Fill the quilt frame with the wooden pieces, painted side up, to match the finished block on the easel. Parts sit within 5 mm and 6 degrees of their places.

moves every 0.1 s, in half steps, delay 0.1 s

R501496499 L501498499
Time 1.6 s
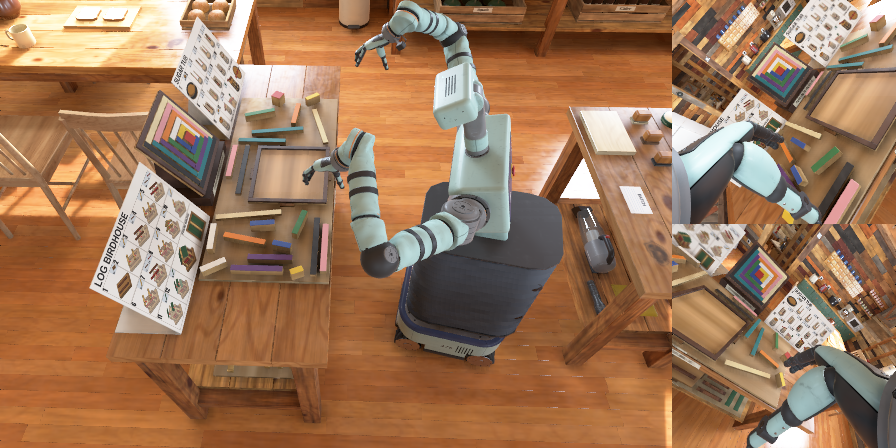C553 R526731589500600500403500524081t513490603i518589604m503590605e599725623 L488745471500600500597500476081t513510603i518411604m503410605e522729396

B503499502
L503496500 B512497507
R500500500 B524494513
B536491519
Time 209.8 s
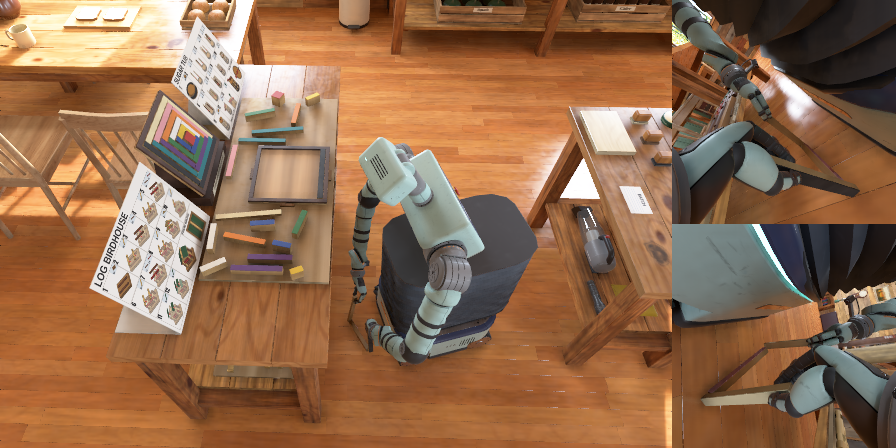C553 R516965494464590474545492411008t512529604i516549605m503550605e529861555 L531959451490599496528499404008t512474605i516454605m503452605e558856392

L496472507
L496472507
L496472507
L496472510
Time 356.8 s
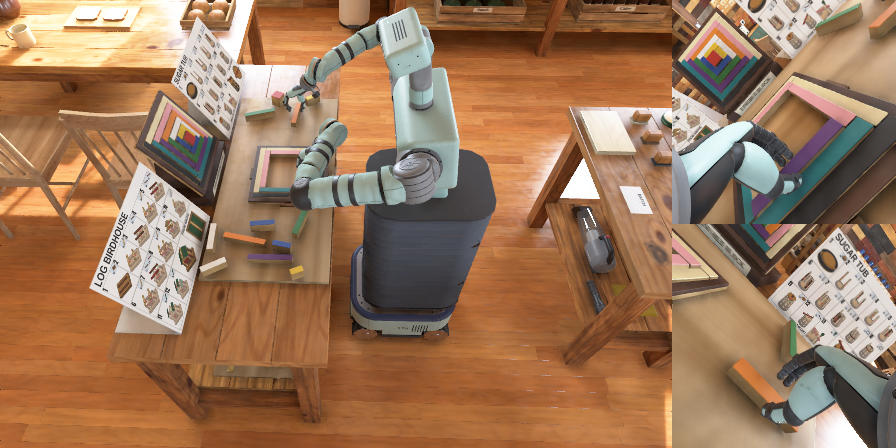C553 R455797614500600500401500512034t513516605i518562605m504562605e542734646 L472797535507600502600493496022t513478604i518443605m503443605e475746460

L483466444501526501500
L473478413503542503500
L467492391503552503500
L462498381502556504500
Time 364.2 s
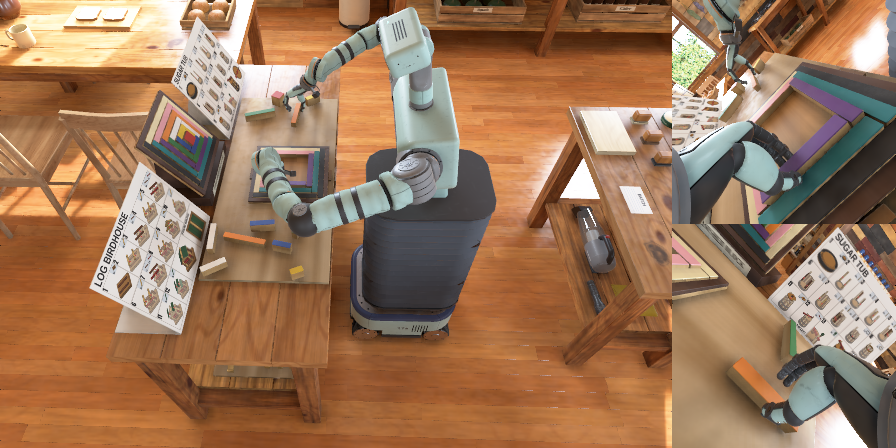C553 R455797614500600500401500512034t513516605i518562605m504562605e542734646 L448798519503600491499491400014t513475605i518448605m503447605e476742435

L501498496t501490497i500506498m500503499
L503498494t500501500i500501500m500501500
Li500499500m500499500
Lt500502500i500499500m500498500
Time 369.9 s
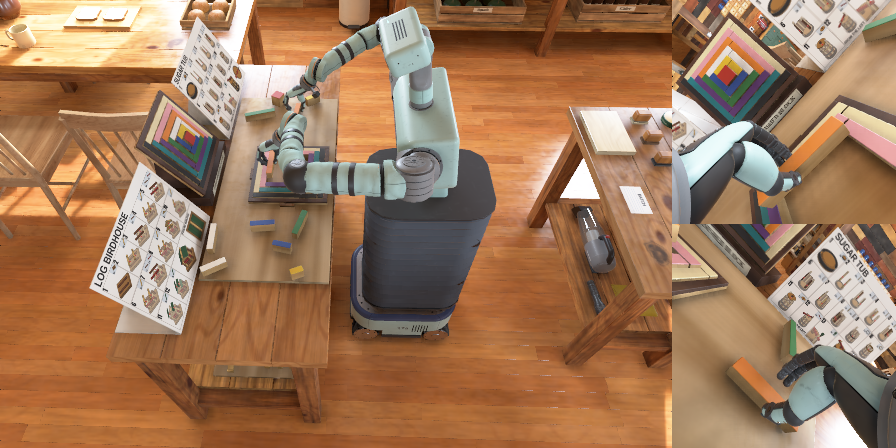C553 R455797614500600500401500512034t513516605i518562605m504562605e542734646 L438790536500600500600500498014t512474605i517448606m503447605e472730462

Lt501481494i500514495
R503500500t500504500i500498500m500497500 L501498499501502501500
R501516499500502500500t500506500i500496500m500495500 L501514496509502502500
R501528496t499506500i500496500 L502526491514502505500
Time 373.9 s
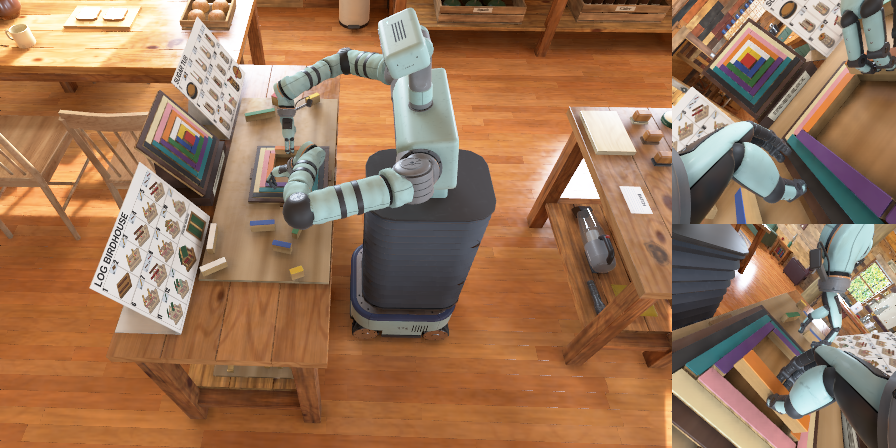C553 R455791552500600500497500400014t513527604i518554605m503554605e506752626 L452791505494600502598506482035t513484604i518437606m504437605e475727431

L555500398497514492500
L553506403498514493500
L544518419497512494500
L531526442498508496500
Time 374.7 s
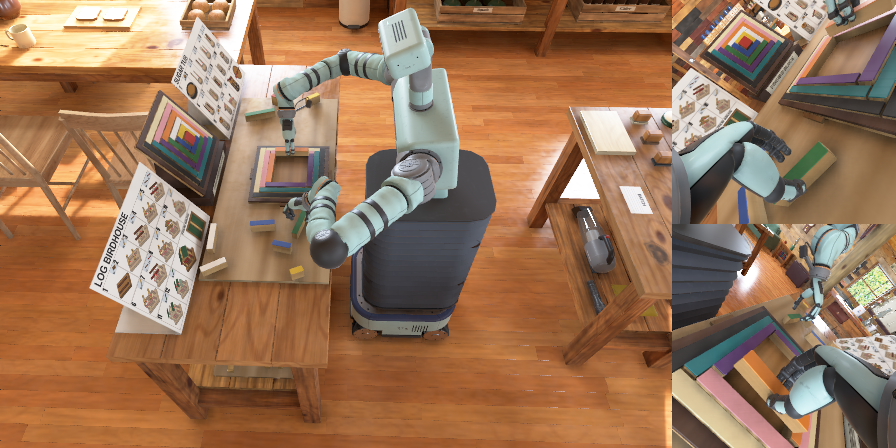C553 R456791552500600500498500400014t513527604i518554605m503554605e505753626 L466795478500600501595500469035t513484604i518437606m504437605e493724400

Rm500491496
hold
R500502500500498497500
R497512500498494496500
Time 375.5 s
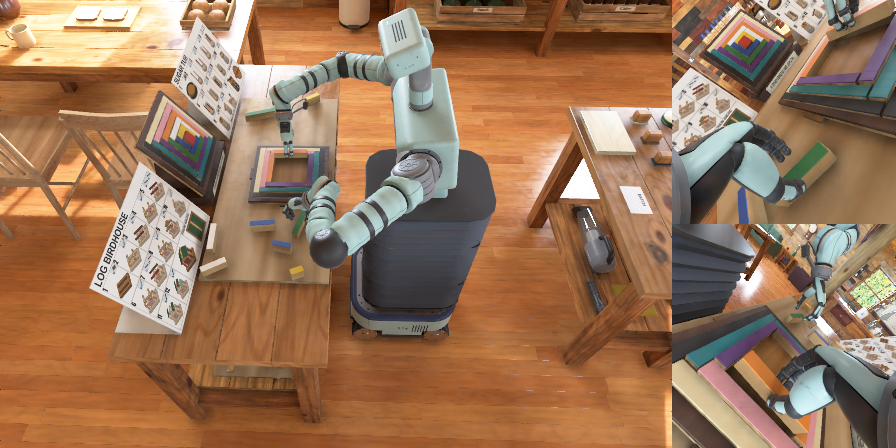C553 R454793552502600499501499400014t513527605i518554605m503553605e504754624 L466795478500600501595500469035t513484604i518437606m504437605e493724401

R507506501501500514500
R506504503
R504508501504500501500
R503514500513500501500
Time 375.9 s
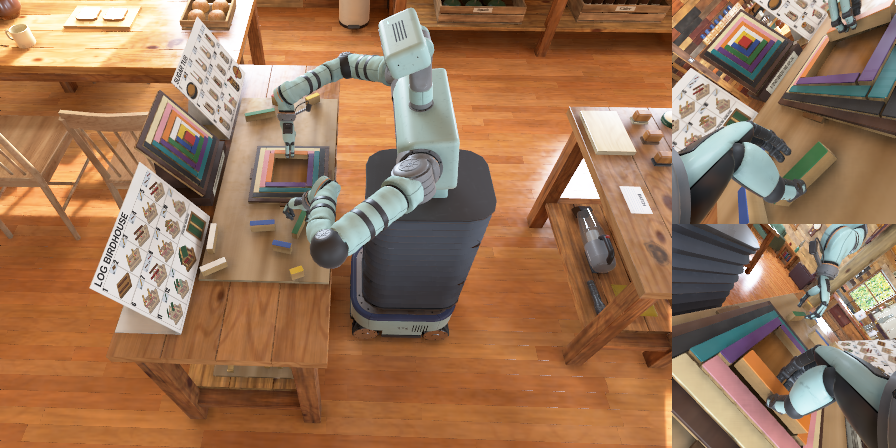C553 R455795552496600500501500400014t513527605i518554605m503553605e507755625 L466795478500600501595500469035t513484604i518437606m504437605e493724401

R503514497514500499500t500517494
R503504497508500500500
hold
R501498501
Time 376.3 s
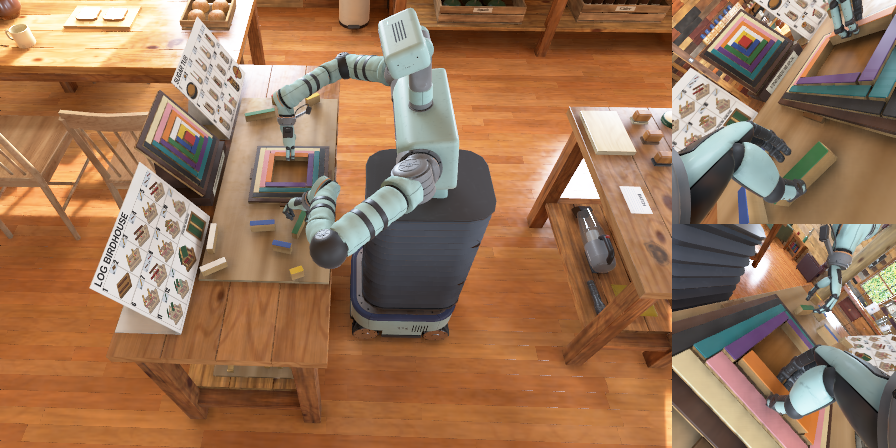C553 R455798552496600507501507400014t513527605i518554605m503553605e505755624 L466795478500600501595500469035t513484604i518437606m504437605e493724401

hold
Rt500509498i500495499m501496499
R502498504t500499500i500499500m500499500
Ri500501500m500501500
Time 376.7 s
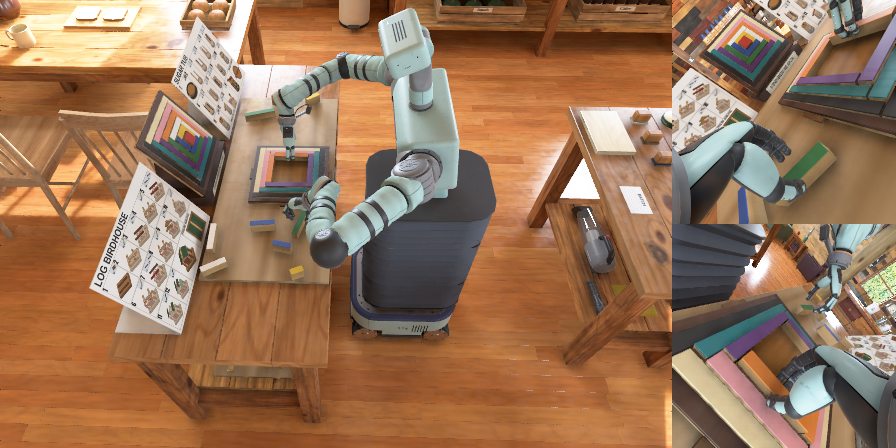C553 R455798552496600507501507400015t513526605i518554605m503554605e505755624 L466795478500600501595500469035t513484604i518437606m504437605e493724401

R503498503t500499500i500502500m500502500
Rt500499500i500502500m500502500
R501496501t500497500i500503500m500503500
R500488503500502500500t500490500i500508500m500507500
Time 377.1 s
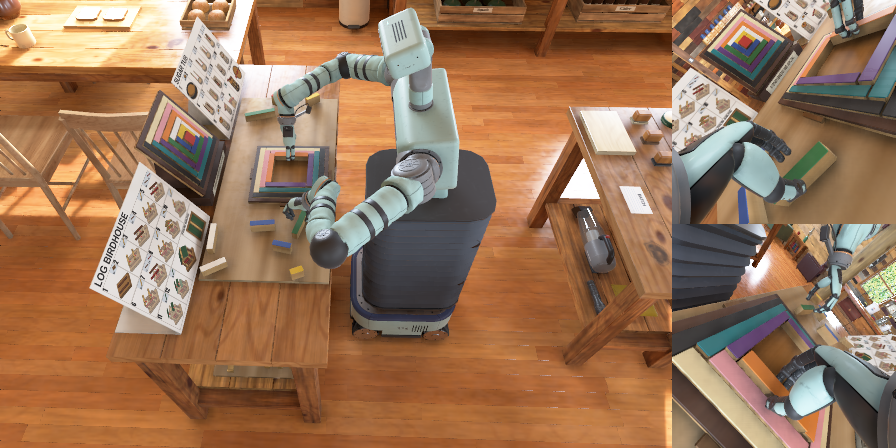C553 R455798553496600507501507400019t513525605i518556605m503556606e505755624 L466795478500600501595500469035t513484604i518437606m504437605e493724401

R499474504499506501500
R492466515499522501500t500494500i500504500
R483466531497544503500
R477474544497560503500
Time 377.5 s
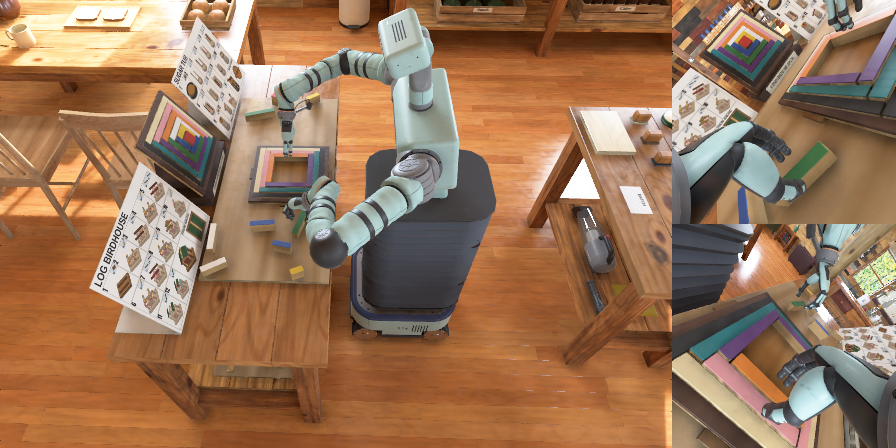C553 R453793555496600507488507401034t512516605i518563605m503562606e506752626 L466795478500600501595500469035t513484604i518437606m504437605e493724401

R474486549494566503500
R471496552494570503500
R471498552496570504500
R471498549497570503500e522502512
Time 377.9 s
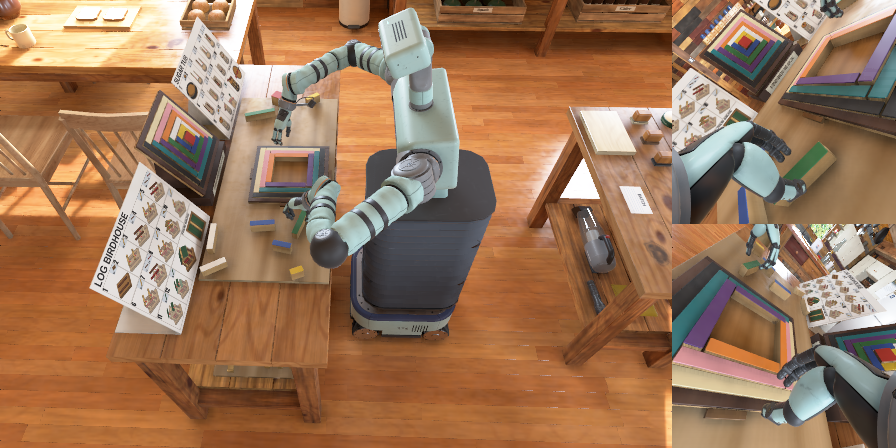C553 R447790567497600505441503420034t512516605i518563605m503563606e513748633 L466795478500600501595500469035t513484604i518437606m504437605e493724400

R471498549497572503500
R470498551497572503500 L503498500
R473498551497570503500
R473498551500570503500
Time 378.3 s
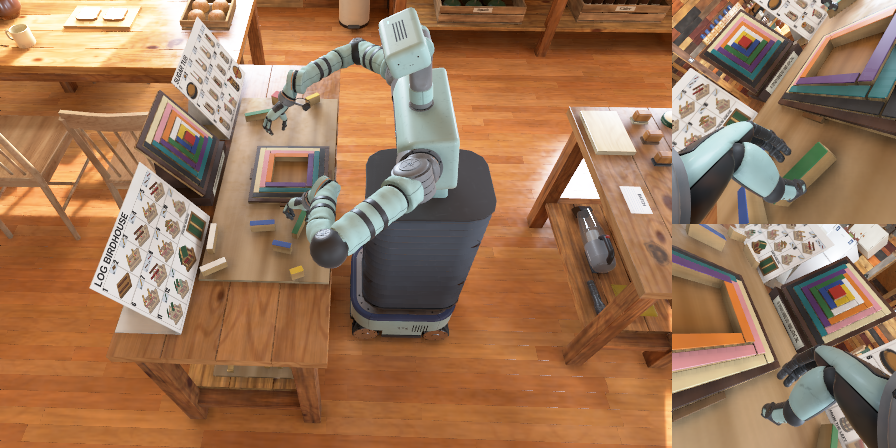C553 R440791578498600503407500462034t512516605i518563605m503563606e517748635 L466795478500600501595500469035t513484604i518437606m504437605e493724401

R471498549500572503500
R470498551499572501500
R470498551499572501500
R471498549499572501500
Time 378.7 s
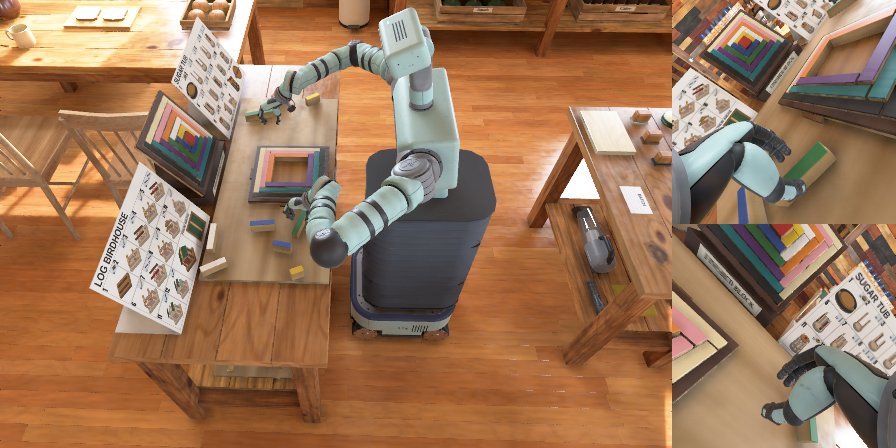C553 R433791590499600502401499516034t512516605i518563605m503563606e515749634 L466795478500600501595500469035t513484604i518437606m504437605e493724401

R471498549500572500500
R471496549500570500500
R471496549500570500500
R471498549501572499500
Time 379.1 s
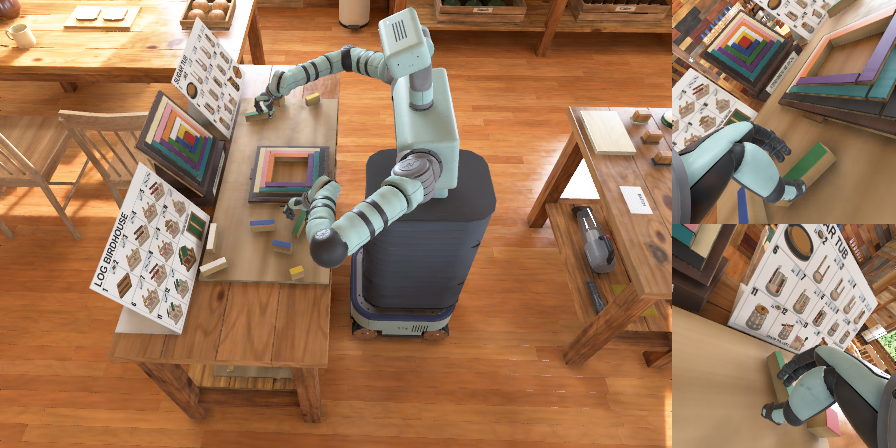C553 R426791601499600500424499565034t512516605i518563605m503563606e509751629 L466795478500600501595500469035t513484604i518437606m504437605e493724401

R473502548501572499500
R476510541501562499500
R483522531501546499500
R491522519503528500500
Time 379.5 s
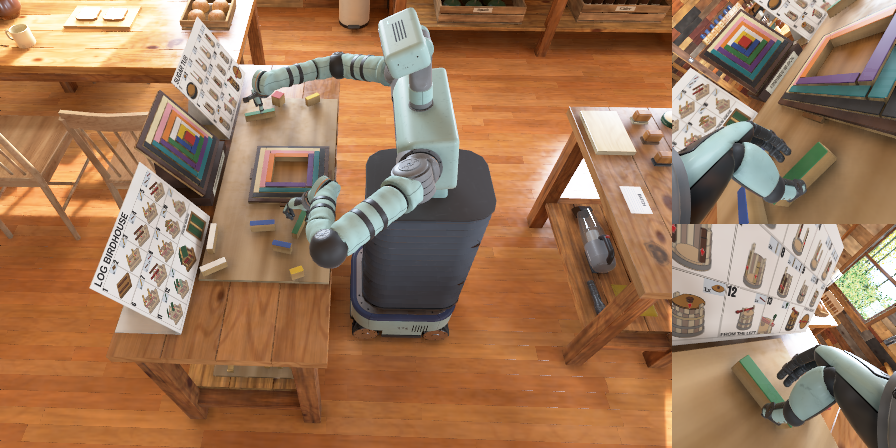C553 R420793611500600499464501593034t512516605i518563605m503563606e499752620 L466795478500600501595500469035t513484604i518437606m504437605e493724401

R499508507501512501500
hold
hold
hold
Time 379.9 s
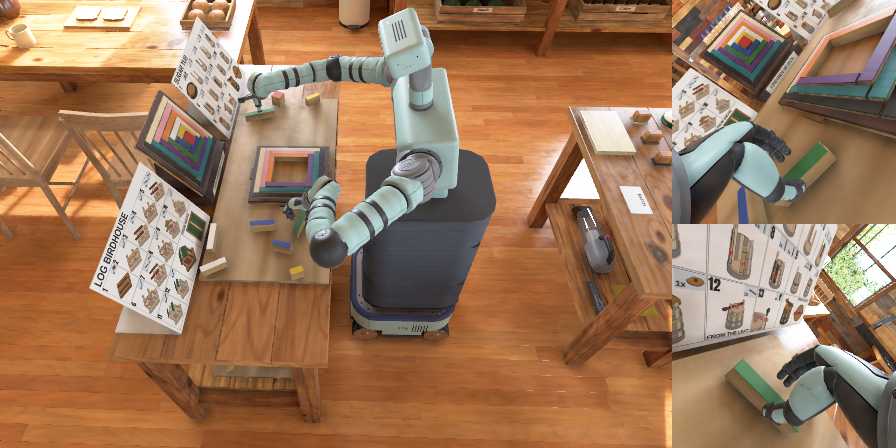C553 R419795613500600500473500596034t512516605i518563605m503563606e497753617 L466795478500600501595500469035t513484604i518437606m504437605e493724401

R503518500t500508500i500496500m500494500
R503532500
R503522500i500495500
R503504500500500500500t500506499i500496500m500494499
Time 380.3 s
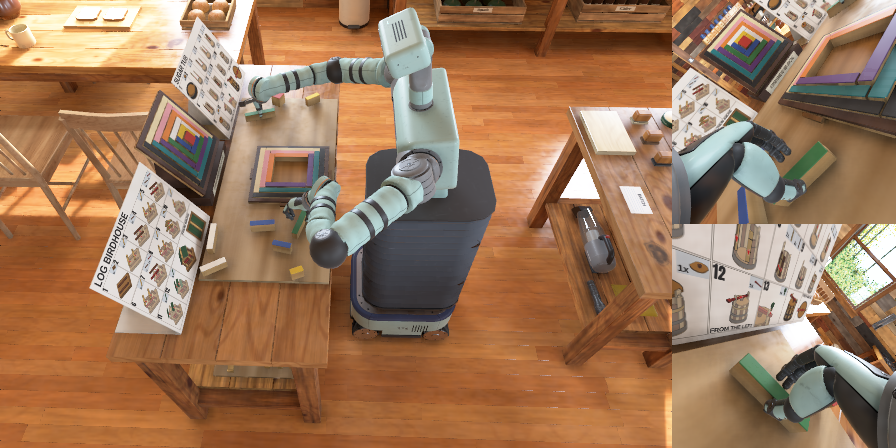C553 R419800613500600500473500596024t512522605i518559605m503558606e497754616 L466795478500600501595500469035t513484604i518437606m504437605e493724401

Rt500505499i500496500m500494499
Rt500505500i500496500m500494500
Rt500499500i500495500m501500500
Ri500495500
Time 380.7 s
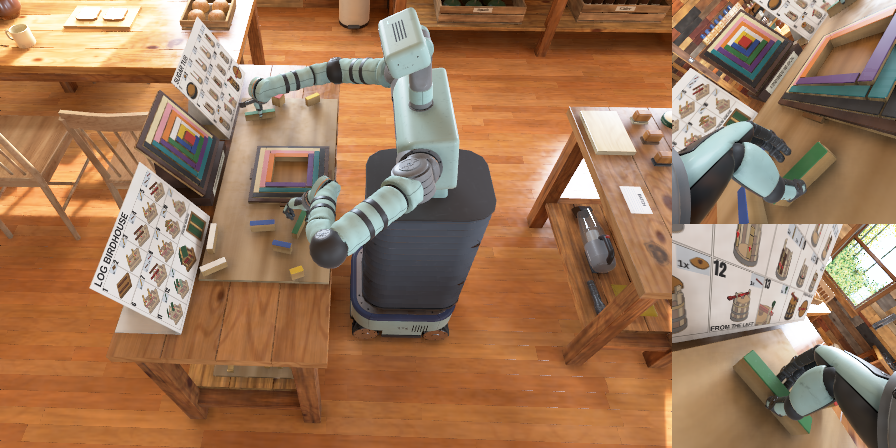C553 R420800613500600500473500596017t513525605i518555605m503554606e497755616 L466795478500600501595500469035t513484604i518437606m504437605e493724401

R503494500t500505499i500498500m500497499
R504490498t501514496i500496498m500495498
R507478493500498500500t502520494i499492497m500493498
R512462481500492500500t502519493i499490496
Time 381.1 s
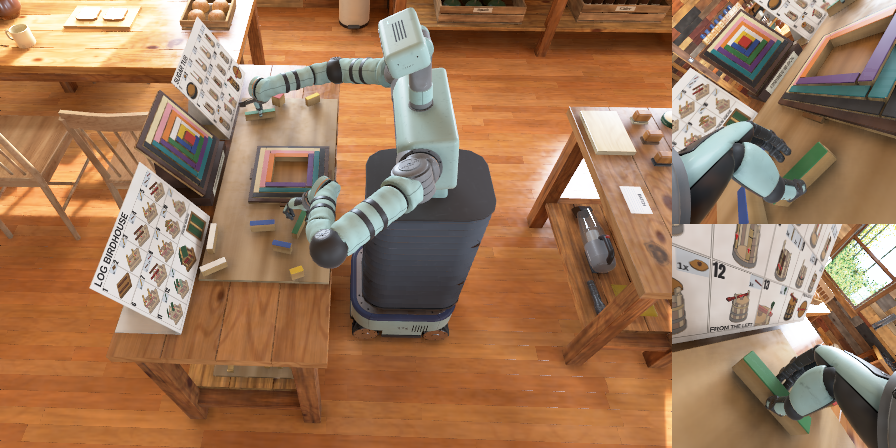C553 R420799613500600500473500596015t513526605i518554605m503553605e497755616 L466795478500600501595500469035t513484604i518437606m504437605e493724401

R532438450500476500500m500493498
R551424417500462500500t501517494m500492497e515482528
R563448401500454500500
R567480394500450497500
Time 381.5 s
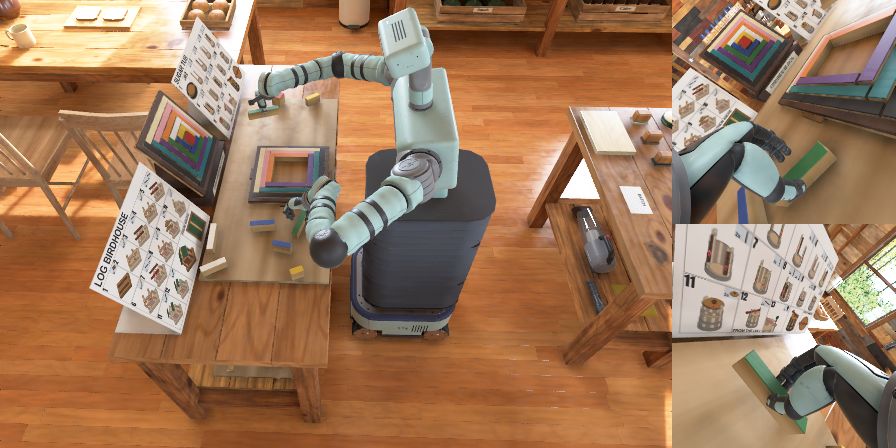C553 R427786600499600501453499588014t513527604i517554605m503553606e500752621 L466795478500600501595500469035t513484604i518437606m504437605e493724401

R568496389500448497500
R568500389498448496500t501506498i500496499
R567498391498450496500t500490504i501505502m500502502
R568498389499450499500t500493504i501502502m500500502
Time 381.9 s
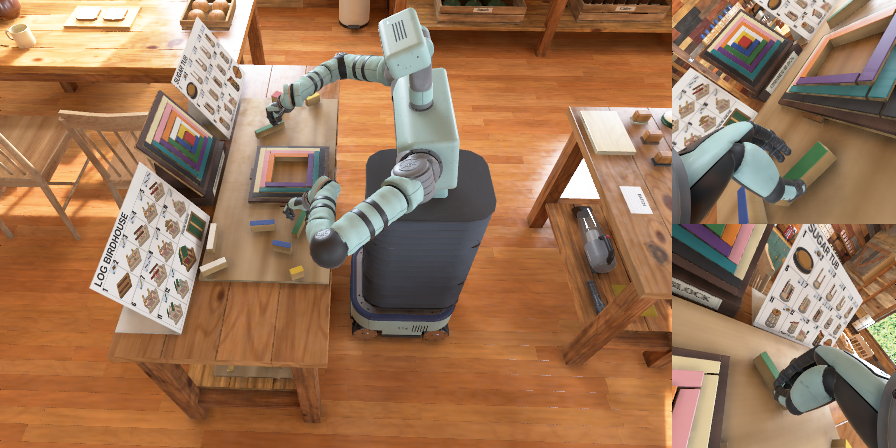C553 R442786576500600501423499563000t513539601i517547603m504546603e502754622 L466795478500600501595500469035t513484604i518437606m504437605e493724401

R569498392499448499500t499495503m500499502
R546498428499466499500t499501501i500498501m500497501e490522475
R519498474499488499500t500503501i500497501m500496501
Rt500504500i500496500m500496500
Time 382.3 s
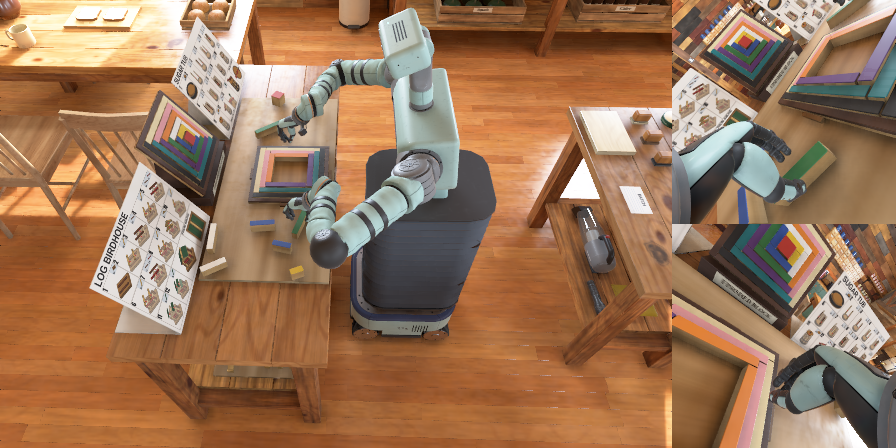C553 R453786557499600501408499538001t512533604i518549605m503545605e500758617 L466795478500600501595500469035t513484604i518437606m504437605e493724401

Rt500503500i500495500
R500496506500502500500t500496500i500501500m500505500
R487496526500512500500t500489500i500508500m500511500
R470496551500526500500t500484500i500514500m500514500
